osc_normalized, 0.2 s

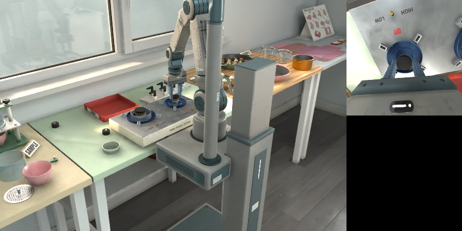R 386 -107 102, -1 0 -100, 17 99 0, 41. Base. Camera -801 1013 795, 66 -61 -44, -69 -73 -1

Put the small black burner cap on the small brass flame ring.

[0.001, -0.002, -0.008, 0.000, 0.000, 0.000, 0.47, 0.000, 0.000, 0.000]
